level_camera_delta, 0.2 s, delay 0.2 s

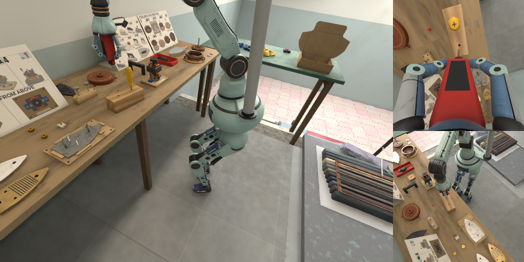R -348 320 823, 1 100 -1, 22 -1 -98, 40, tips 0 -30 146, 25 15 146, -21 14 146. Base. Camera 1412, 7 66 75, 99 -10 0

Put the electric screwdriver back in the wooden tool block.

R495546496500474501485t500527488i469480480m530484480 B500500500
